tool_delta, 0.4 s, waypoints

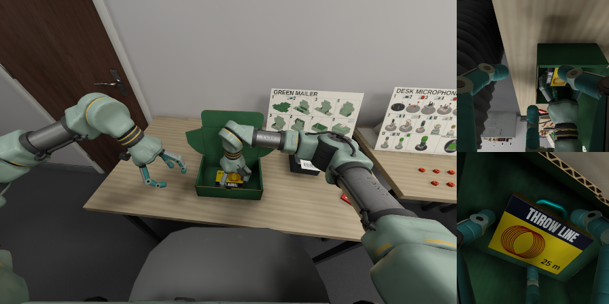R 16 543 374, 0 100 0, -100 0 8, 104, tips 0 -60 147, 52 30 147, -52 30 147. L -184 403 301, 42 90 -4, -38 22 90, 70, tips 0 43 145, 37 -21 146, -37 -22 145. Base. Head 1 45. Camera 1375, 0 71 70, 100 0 0

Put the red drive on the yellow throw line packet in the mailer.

R501498427500500500498t500502500i499499500m502499500 L500500500500500500501t500500500i500500500m500500500 B500500500 E500500
